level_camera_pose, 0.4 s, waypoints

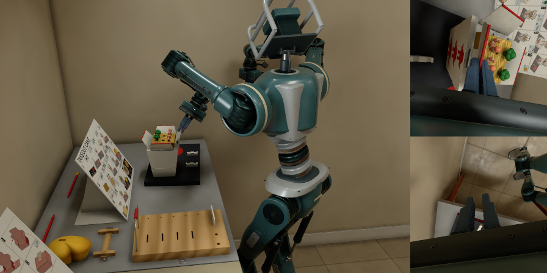R 208 545 1859, 0 100 0, 60 0 -80, 14. L -119 619 1573, -55 78 -31, -82 -58 1, 3. Base. Camera 836, -1 38 92, 100 2 0
R552636715500600500560500420014 L470655643445578469418442501003 B500500500

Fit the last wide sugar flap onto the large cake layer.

L470658644445578470418442501006
